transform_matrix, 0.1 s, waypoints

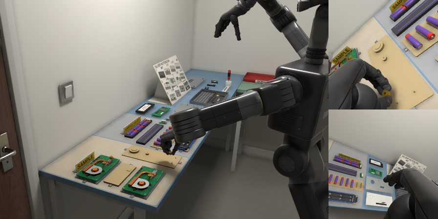R 370 7 551, 0 0 -100, 100 0 0, 96, tips 15 -12 123, 21 106 124, 4 106 125, -13 107 122, -28 104 102. L 413 301 61, 0 -1 -100, -94 -34 0, 6, tips 15 -35 124, 24 -56 126, 7 -57 125, -9 -41 57, -21 -41 52. Base. Camera -378 1147 725, 65 -66 -37, -70 -71 3
right matrix: -0.002 1.000 -0.001 0.370 1.000 0.002 -0.001 0.007 -0.001 -0.001 -1.000 0.551; gripper: 0.096; thumb: 0.015 -0.012 0.123; index: 0.021 0.106 0.124; middle: 0.004 0.106 0.125; ring: -0.013 0.107 0.122; little: -0.028 0.104 0.102
left matrix: 0.338 -0.941 0.000 0.413 -0.941 -0.338 -0.009 0.301 0.008 0.003 -1.000 0.061; gripper: 0.006; thumb: 0.015 -0.035 0.124; index: 0.024 -0.056 0.126; middle: 0.007 -0.057 0.125; ring: -0.009 -0.041 0.057; little: -0.021 -0.041 0.052
base: 0.000 0.000 0.000

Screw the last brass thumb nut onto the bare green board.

right matrix: 0.000 1.000 -0.003 0.371 1.000 0.000 -0.001 0.007 -0.001 -0.003 -1.000 0.551
left matrix: 0.892 -0.453 0.003 0.405 -0.453 -0.892 -0.012 0.350 0.008 0.009 -1.000 0.059; gripper: 0.000; thumb: 0.015 -0.045 0.122; index: 0.023 -0.051 0.124; middle: 0.006 -0.052 0.123; ring: -0.010 -0.042 0.056
base: 0.001 0.000 0.000
